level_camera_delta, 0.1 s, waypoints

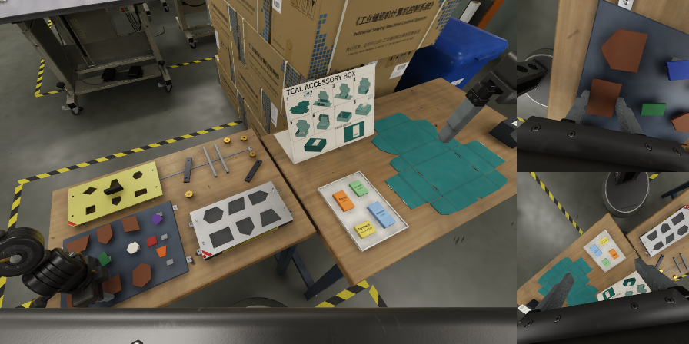R 362 259 261, 0 100 0, -100 0 0, 110. L -435 722 109, -1 100 0, -48 0 88, 47. Base. Head 0 54. Camera 743, 0 81 58, 100 0 0

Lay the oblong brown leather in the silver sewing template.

R500500500 L500499500500500500496 B500500501 E499499
